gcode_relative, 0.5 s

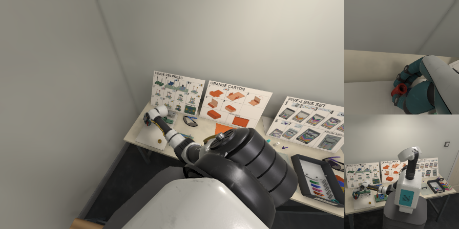R 554 -248 25, 0 26 -97, 100 -1 0, 11, tips 15 34 124, 24 60 126, 6 60 125, -10 42 57, -21 40 52. Base. Head -41 51. Camera 49 -54 763, 47 -42 -78, -66 -75 0

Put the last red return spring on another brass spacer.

G91 G1 X-23.9 Y-9.1 Z49.8 A0.1 B0.1 C-9.1 S0.0
M100 (ring) -0.1 1.0 -1.0
